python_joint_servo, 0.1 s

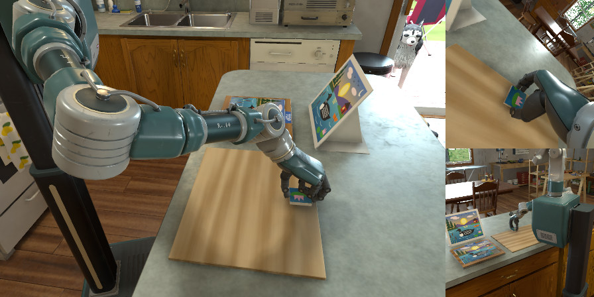R joints 67 70 -89 99 42 -52 68, 559 -364 965, -1 -1 -100, 95 -32 -1, 46, tips 15 16 124, 24 77 126, 7 77 125, -10 40 61, -21 39 54. Torso joints 823. Base. Camera 286 -835 1472, 15 80 -58, 98 -20 -2
arm.servo_j([1.177, 1.220, -1.561, 1.729, 0.739, -0.901, 1.182])
arm.gripper.move(0.046)
arm.move_thumb(0.015, 0.016, 0.124)
arm.move_index(0.024, 0.077, 0.126)
arm.move_middle(0.007, 0.077, 0.125)
arm.move_ring(-0.010, 0.040, 0.061)
arm.move_little(-0.021, 0.039, 0.054)
torso.move(0.823)
base.move(0.000, 0.000, 0.000)

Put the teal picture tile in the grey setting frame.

arm.servo_j([1.229, 1.225, -1.575, 1.748, 0.825, -0.920, 1.095])
arm.gripper.move(0.031)
arm.move_thumb(0.016, 0.024, 0.123)
arm.move_index(0.024, 0.073, 0.125)
arm.move_middle(0.006, 0.073, 0.124)
arm.move_ring(-0.010, 0.040, 0.060)
arm.move_little(-0.020, 0.039, 0.054)
torso.move(0.824)
